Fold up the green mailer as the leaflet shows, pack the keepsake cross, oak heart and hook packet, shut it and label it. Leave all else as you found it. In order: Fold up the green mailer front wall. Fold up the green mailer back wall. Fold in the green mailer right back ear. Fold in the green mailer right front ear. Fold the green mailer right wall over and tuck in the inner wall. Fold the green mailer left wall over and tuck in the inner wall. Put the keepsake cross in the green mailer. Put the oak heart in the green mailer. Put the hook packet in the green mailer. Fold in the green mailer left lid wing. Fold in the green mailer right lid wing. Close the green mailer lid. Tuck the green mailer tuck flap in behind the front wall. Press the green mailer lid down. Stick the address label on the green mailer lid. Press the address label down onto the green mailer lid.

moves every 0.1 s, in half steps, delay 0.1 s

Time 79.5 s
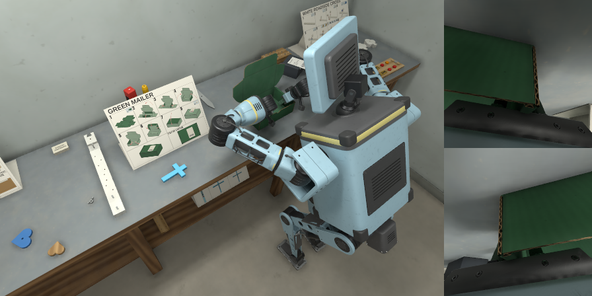C551 R579758546469585543418500442030e665697553 L530758513470586541417498444030e494695437

R502438495480500484506e500484500 L496488501497500497504e501486497
R504404488473502482500 L498460501496498495500
R511398482473502482500e497428486 L502438499493498492506
R510390486483500489500e502420482 L507420489483500487500
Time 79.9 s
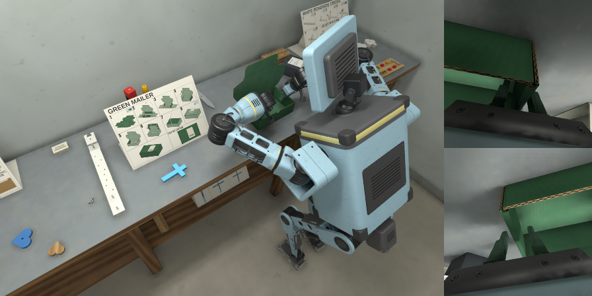C551 R580746544479593531418500443040e664693553 L530754513474589537417499444034e494692436

R509388495e507438483 L506402485475500483500
R535406509e535462490 L493400486483500489500
R566430520e566478494 L471414484494498496505
R591458526e592496496 L445444462499482496500
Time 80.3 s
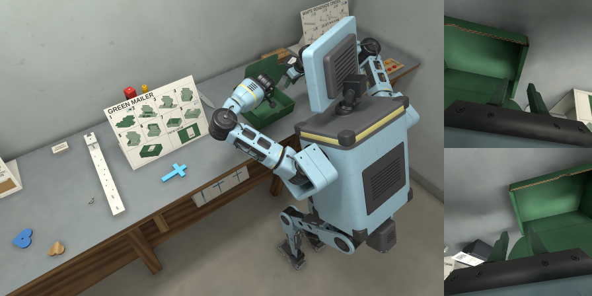C551 R584724544483595525418501443040e667680550 L530735511483595525417500444040e495684434

R603484528e604512494 L425478437498464494500
R606496531e606522489 L415496425498454494500
R601500529e599528485 L415502424498450494504
R563502517e559518488 L416504423498450494500
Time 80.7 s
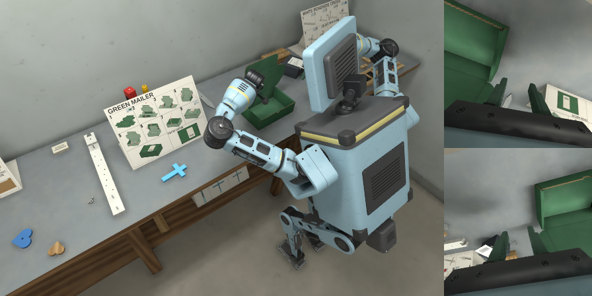C551 R605718550483595525418500443040e689681548 L516727498482596520432502426045e491682419

R519502506497502499500 L417504425498450494500
L415504424498450494500e488516422
L415504424498450494505e493514424
L419504424498450494500e496518427
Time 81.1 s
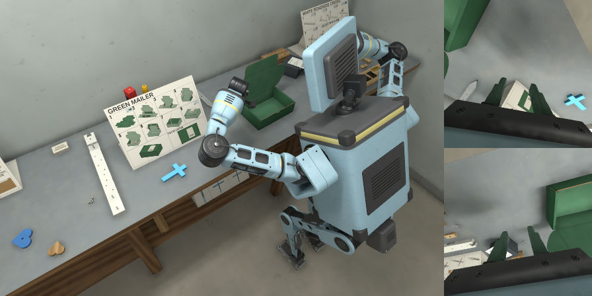C551 R613718552483596524418500443040e697683547 L497728481480597512465504406049e487686401

R502502499 L418504422498450494500
L419504424498450494500
L417504425498450494504
L419504424498450494500
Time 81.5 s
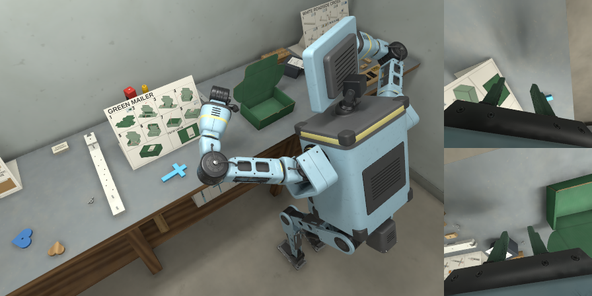C551 R613718552484596524418500443040e697684547 L480729464482598504503504400054e487691387

L418504422498448494500
L419506424498450494500e508510461
L419512424498450494500
L422524427498454494500
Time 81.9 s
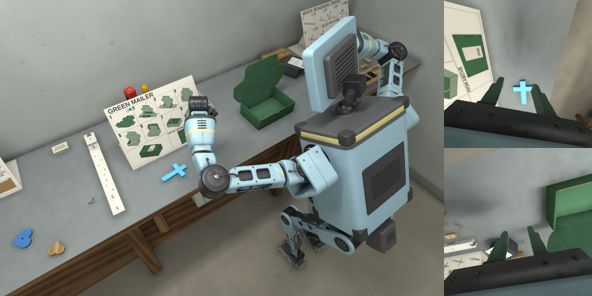C551 R613718552484596524418500443040e697684547 L462730447487599497540502408058e488695377

L429542434499462496500
L436564442499478498500
L450578454
L464574468
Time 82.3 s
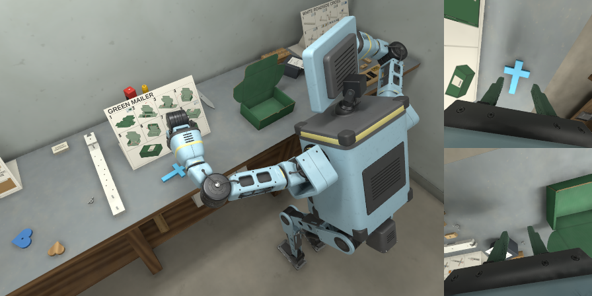C551 R613718552484596524418500443040e697684547 L447738432493600494563500423058e490699371

L476556481
L489528491501500502500
L497508497
hold
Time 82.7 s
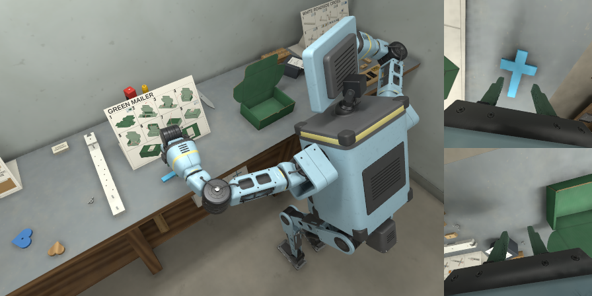C551 R613718552484596524418500443040e696684547 L441751427492599493564500423058e490703368

hold
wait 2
L502498499
hold
L501500497
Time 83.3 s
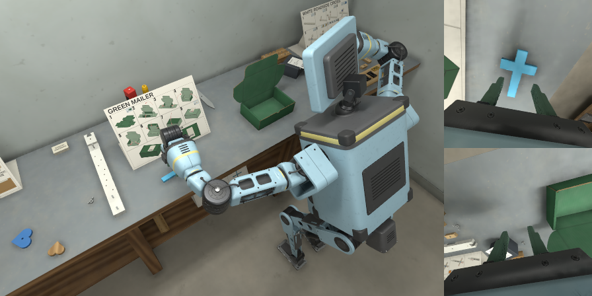C551 R613718552484596524418500443040e696684547 L441750427492599494564500423058e490703368

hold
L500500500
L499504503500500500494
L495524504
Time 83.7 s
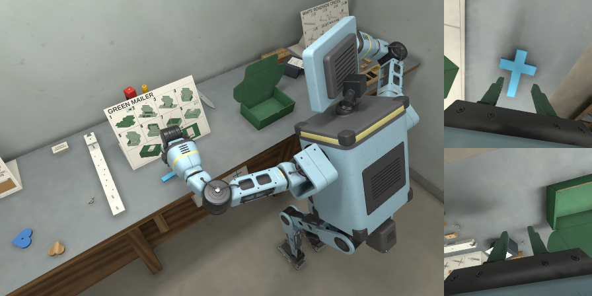C551 R613718552484596524418500443040e696684547 L441750427492599494564500423058e490703368

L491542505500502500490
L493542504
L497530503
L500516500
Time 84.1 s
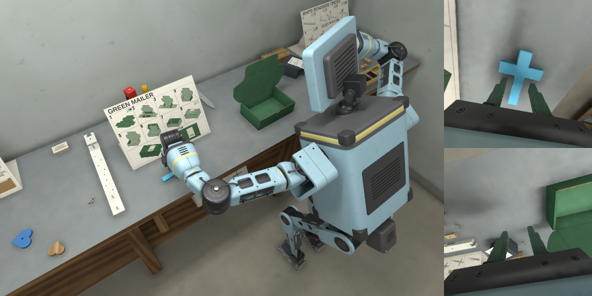C551 R613718552484596524418500443040e696684547 L440758428492599494563500422046e490704369

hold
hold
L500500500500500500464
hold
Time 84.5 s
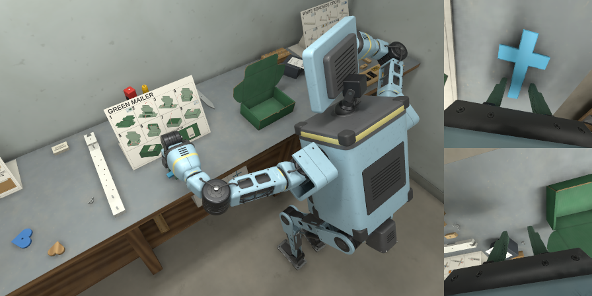C551 R613718552484596524418500443040e696684547 L440759428492599494563500422043e490704369

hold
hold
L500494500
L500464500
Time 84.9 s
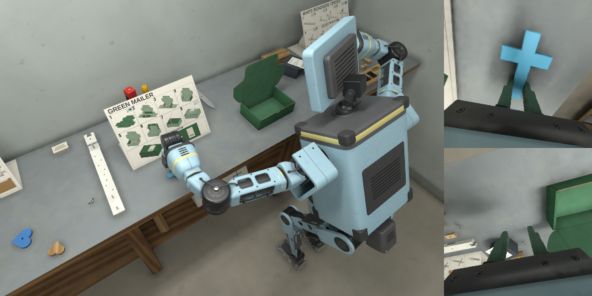C551 R613718552484596524418500443040e696684547 L440759428492599494563500422021e490704369

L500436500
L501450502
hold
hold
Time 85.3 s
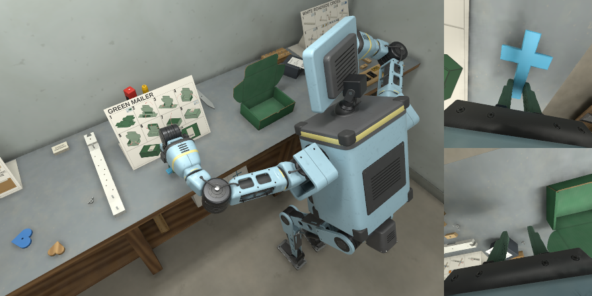C551 R613718552484596524418500443040e696684547 L440750428492599494563500422021e490703369

hold
L503446501e500482506
L509398508500502500500e498470513
L538400531e498468518
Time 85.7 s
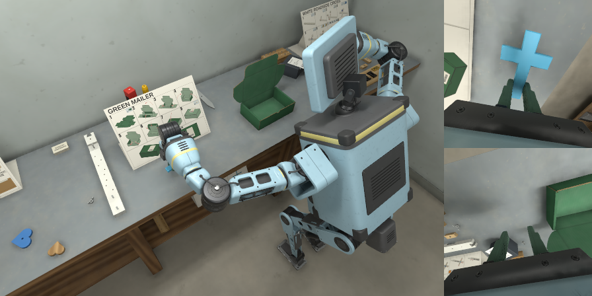C551 R613718552484596524418500443040e697683547 L440742428492599494563501422021e490701369

L571436552e495476523
L590464571498502501500
L598488576499502498500
L598500576501502497500
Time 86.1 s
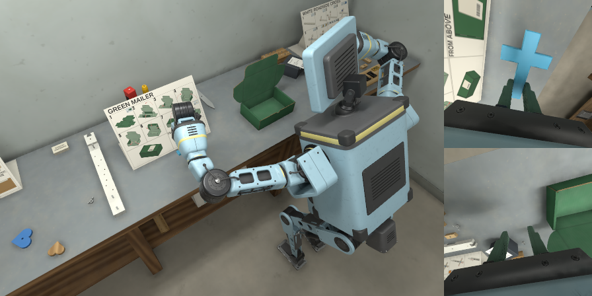C551 R613718552484596524418500443040e696684547 L456730441491599493561500421021e489696374

L601504578501502497500
L601506578
L601504579499502498500e494474563
L601504578e497470573
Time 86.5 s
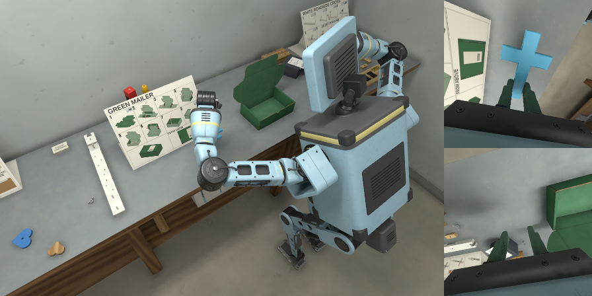C551 R613718552484596524418500443040e696684547 L477730457491599494561500420021e487693384

L601504578502502499500e501472576
L601506578502502499500e505474583
L598504576
L599504578500502500500
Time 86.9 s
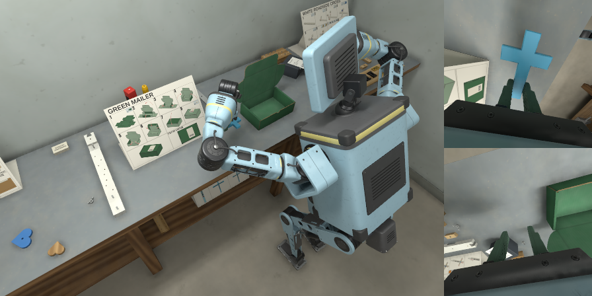C551 R613718552484596524418500443040e696683547 L499731475491599494559500420021e487686401

L599504578
L599504578501502497500e532478599
L598502576501502497500
L598502576
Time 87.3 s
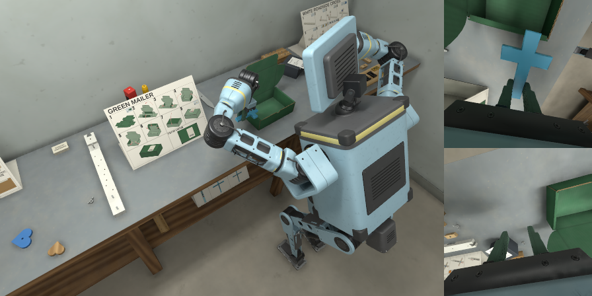C551 R613718552484596524418500443040e696683547 L520732492492599494558500419021e492682423

L599504578500502500500
L599504578e565490598
L595504573502502499500e567490585
L578502560
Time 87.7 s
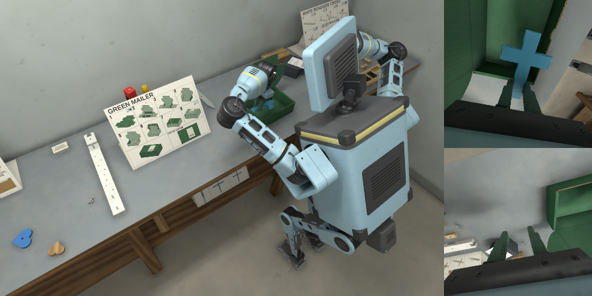C551 R613718552484596524418500443040e696683547 L541733509492599493557499418021e503679445

L555500544502502499500
L529500524
hold
hold
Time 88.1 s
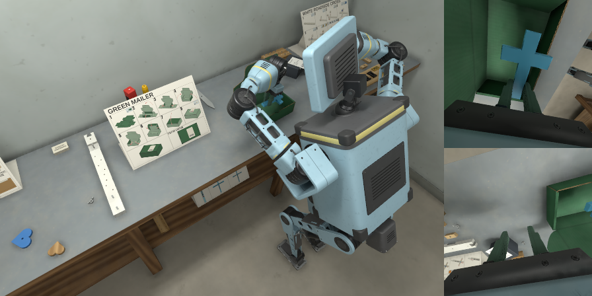C551 R613718552484596524418500443040e696683547 L552733517492599494557500418021e513679456

hold
hold
hold
L498534505
L494566508
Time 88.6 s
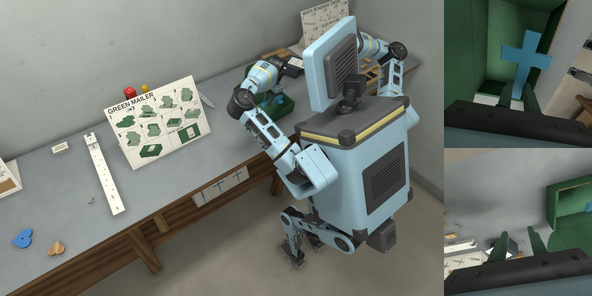C551 R613718552484596524418500443040e696683547 L552733517492599494557500418021e513679456

L496580506
L499576503
L500568500500498500500
L502552499
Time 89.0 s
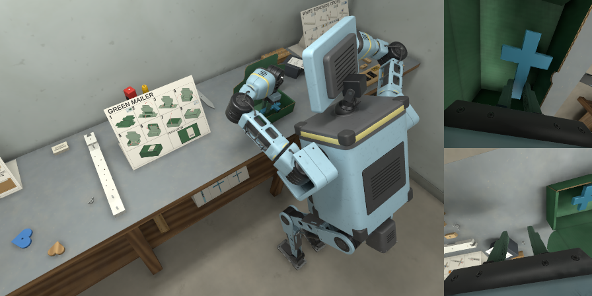C551 R613718552484596524418500443040e696683547 L551748518492599494557500418021e512687458

L500538500
L500528500500500500515e501506502
L500514500
hold
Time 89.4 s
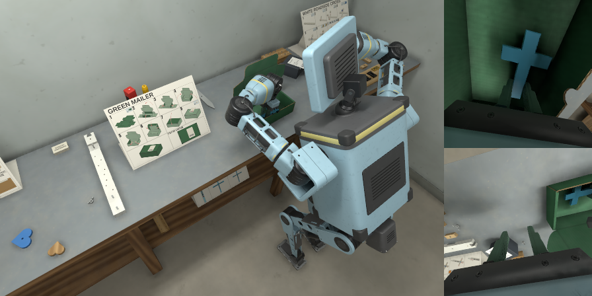C551 R613718552484596524418500443040e696684547 L551758518492599494557500418029e512691459

hold
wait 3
L500494500
L500466500
L500432500
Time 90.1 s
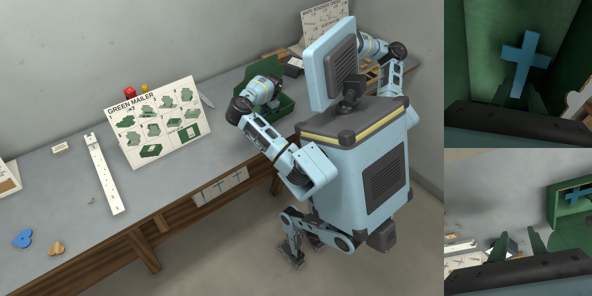C551 R613718552484596524418500443040e696684547 L551758518492599494557500418036e512691459

L500408500
L500396500
L494392500499504498500
L487392494499512496500
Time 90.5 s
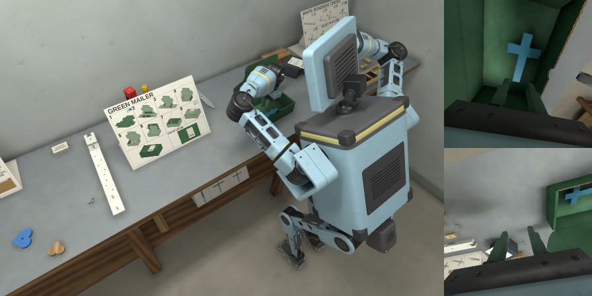C551 R613718552484596524418500443040e696684547 L551739518492599494557500418036e513683457

L476410466499528492500
L465434436497540486500e451482437
L455458412497546484500e437494420
L452476402496548482500
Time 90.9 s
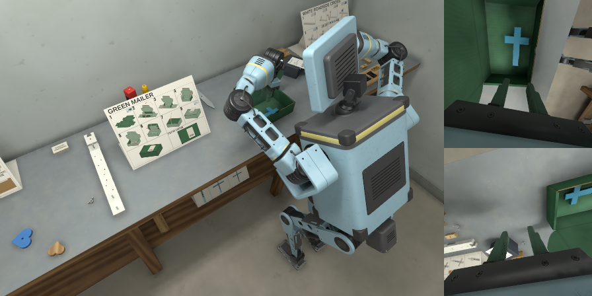C551 R613718552484596524418500443040e697684547 L546720511497600495541496409036e508676449

L450486399496548482500
L450492399495548485500
L452494396495548485500
L454496402495546485500e461526412
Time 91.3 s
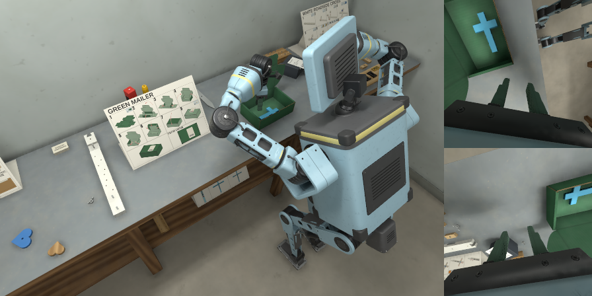C551 R613718552484596524418500443040e697683547 L536715490507599492505492400036e495680429

L471498440496528489500
L491500480
hold
L501502502498500501500
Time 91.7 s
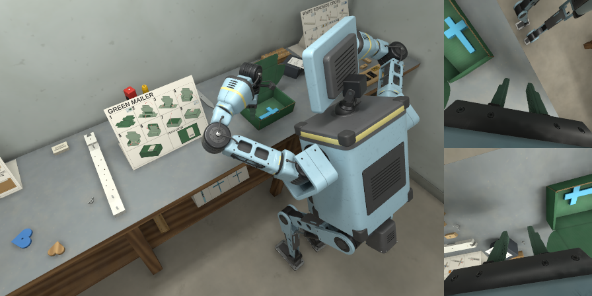C551 R613718552484596524418500443040e697683547 L530715476513599489483491402036e489684416

hold
B500501501
B501504501
B501507502
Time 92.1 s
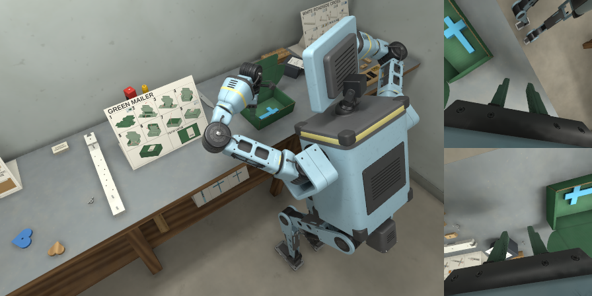C551 R613718552484596524418500443040e696683547 L530715476512598488483490402036e489683417

B502510503
B502514505
B503516505
B504519506
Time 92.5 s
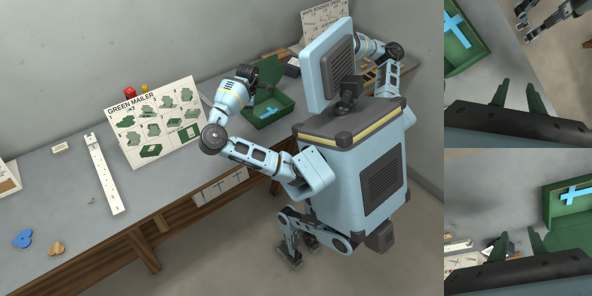C551 R608718550483596524418500442040e691683546 L525715473512598488484490402036e486683414

B504521507
B504524508
B504526509
B505528509
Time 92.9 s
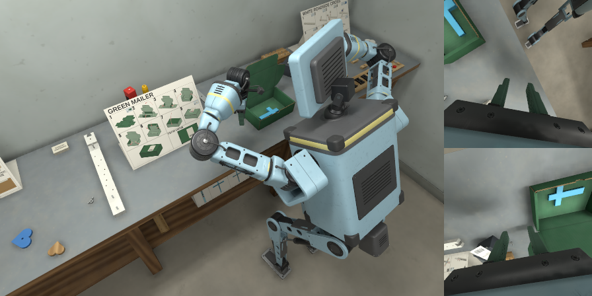C551 R597718546483596523419500441040e680683543 L516715467513598488486490402036e477684407

B506531510
B506533511
B506534511
B506535511
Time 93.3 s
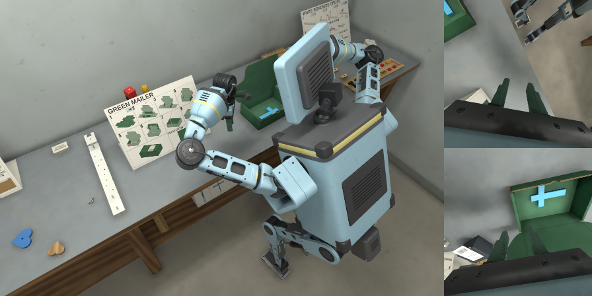C551 R581718539482596523421500438040e664683539 L502715458513598488489490401036e466683396

B506536512
B506538513
B507538513
B507539512
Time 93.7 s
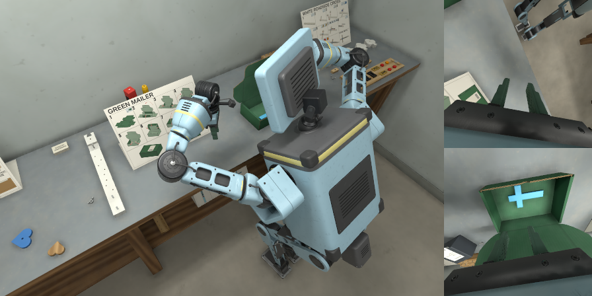C551 R562718530481596522424500435040e645683533 L486715446513598489493490401036e452684383

B507540513
B507539513
B506539513
B506539512
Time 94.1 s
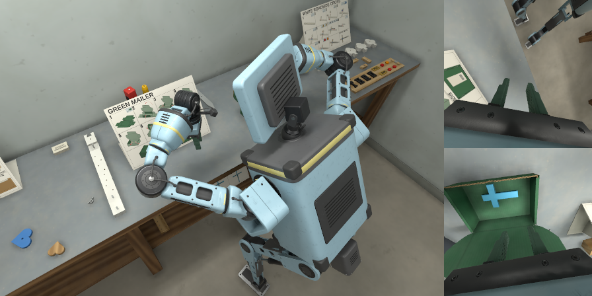C551 R541718520481596521426500433040e625683526 L469715433514598490497490401036e438684369

B507539513
B507538513
B507537512
B506536511
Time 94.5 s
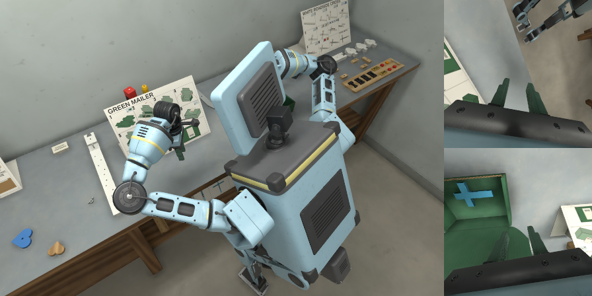C551 R522718509480596521429500430040e605683519 L453715420514598490500490401036e424684354

B506534511
B505533511
B505531510
B505528509
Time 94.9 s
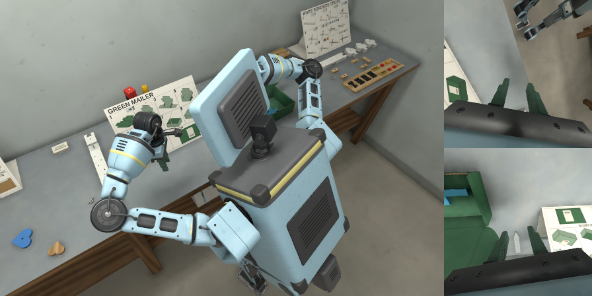C551 R505718499479596520431500427040e588683511 L440715407515598491504490401036e413684341

B505526509
B504524508
B504522507
B504519506
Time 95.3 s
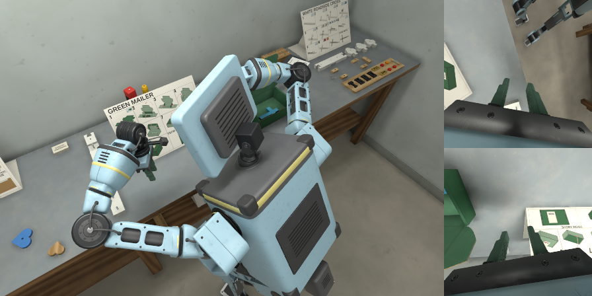C551 R493718490479596519433500426040e575683505 L429715397515598491506490401036e404684330

B503517506
B502514505
B502511504
B502507502
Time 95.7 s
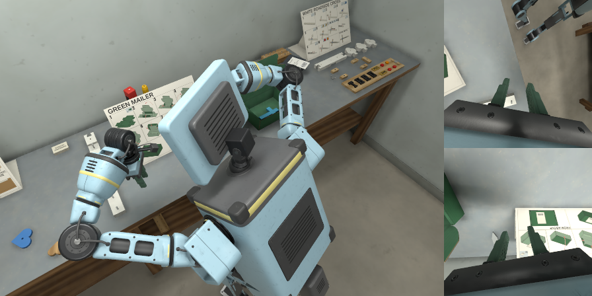C551 R484718485478596519435500424040e566683501 L423715390515598491508490401036e399684323

B501504501
B500502501
B501502501
B502505501
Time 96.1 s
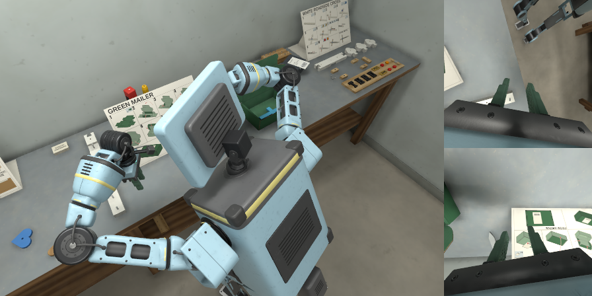C551 R482718483478596519435500424040e564683499 L421715388515598491509490401036e397684321

B504508502
B505511504
B507515505
B508518506
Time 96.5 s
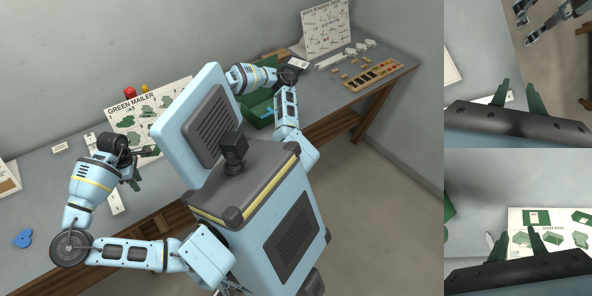C551 R478718482478596519435500424040e560683498 L418715386515598491509490401036e394683318

B510520507
B511523508
B512526509
B513528510
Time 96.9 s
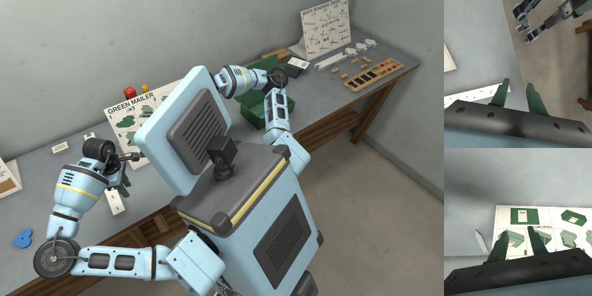C551 R467718476477596518437500422040e548683495 L408715380515599492511490401036e387683312

B514530510
B515532511
B516534511
B517536512
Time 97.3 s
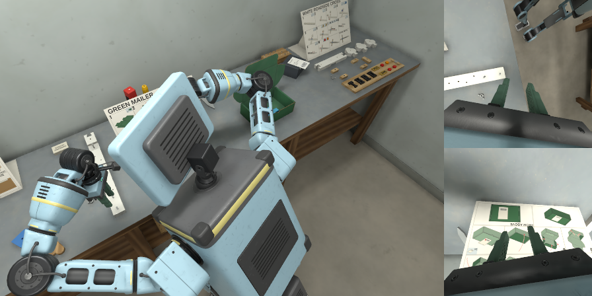C551 R450718468477596517440500420040e531683489 L395715370515598492514490402036e375684301

B517537513
B518538513
B518539513
B518540513
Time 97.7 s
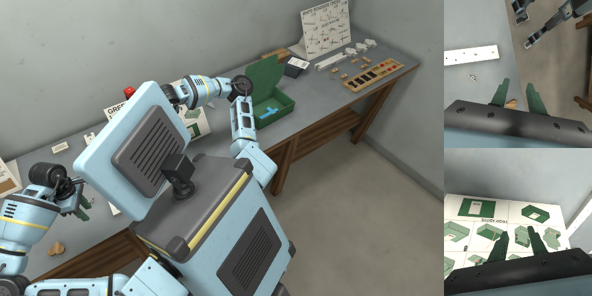C551 R430718457476596517443500418040e510683482 L378715357516598493518490402036e361684288

B518539514
B518539514
R501500502 B518539513
B518539513
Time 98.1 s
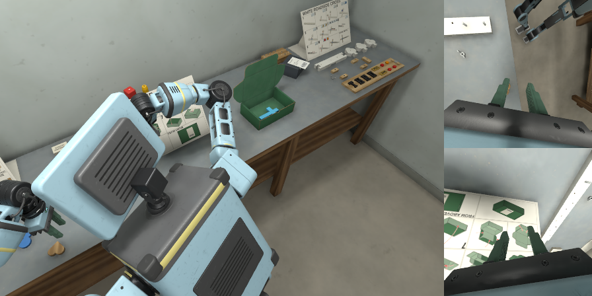C551 R409718445476596516446500416040e488683472 L361715343516598494522490403036e347684273

B518538513
B518537513
B517535512
B516533511
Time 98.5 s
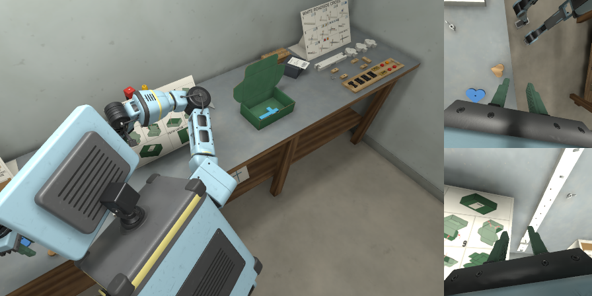C551 R389718432475596515449500414040e467683463 L345715328516598494526490404036e334684258

B515532510
B513530510
B512527510
B512525509
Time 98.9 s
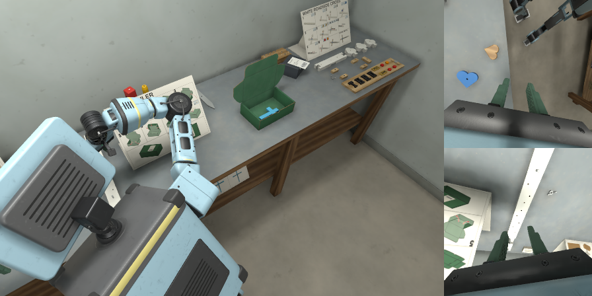C551 R372718421475596514452500412040e449683454 L332715316517598495529490405036e323684245

B511522507
B509519506
B508516506
B506513505
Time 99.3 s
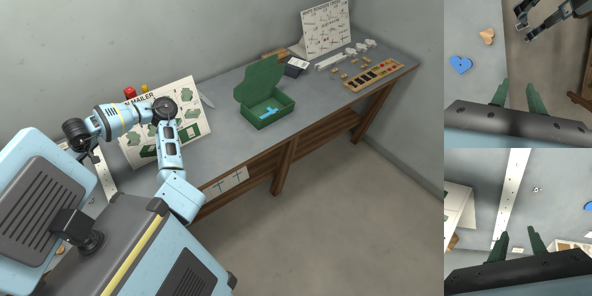C551 R361718413475596513454500411040e437683448 L323715306517598495531490406036e316684235

B505510503
B503507502
B502504501
hold
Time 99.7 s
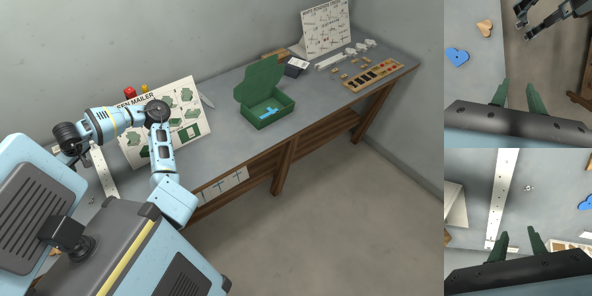C551 R356718409474596513455500411040e431683445 L319715302517598495532490406036e313684231

hold
hold
hold
hold
